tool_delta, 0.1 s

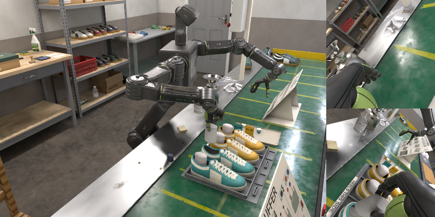R 219 625 1111, 2 100 1, 50 -2 86, 28, tips 15 25 124, 23 68 125, 6 68 125, -10 43 56, -22 42 51. L 656 694 1682, -3 100 -1, 55 1 -83, 94, tips 15 7 124, 21 -101 126, 4 -101 125, -13 -102 121, -28 -99 105. Base. Camera 837, -1 43 90, 100 1 0

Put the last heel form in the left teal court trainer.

R499494517501500500485t501515496i499494498m500494498r500500500l500500500 L500500500500500500501t500500500i500500500m500499500r500500501 B500500500
